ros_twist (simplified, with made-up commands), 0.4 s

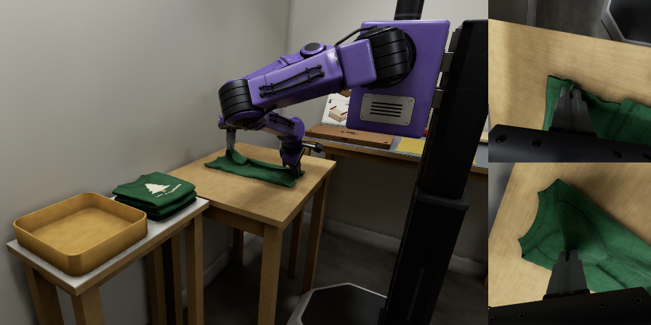R 595 -53 801, 1 2 -100, -73 -68 -2, 3. L 323 -83 743, 0 -50 -87, 0 87 -50, 4. Base. Camera -11 920 1149, 46 -82 -34, -87 -50 4

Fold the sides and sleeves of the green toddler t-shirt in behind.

right_twist: {linear: {x: 0.015, y: -0.062, z: 0.051}, angular: {x: 0.13, y: -0.02, z: 0.30}}
right_gripper: {position: 0.005}
left_twist: {linear: {x: 0.000, y: 0.000, z: 0.000}, angular: {x: 0.00, y: 0.00, z: 0.00}}
left_gripper: {position: 0.005}
cmd_vel: {linear: {x: 0.000, y: 0.000}, angular: {z: 0.000}}
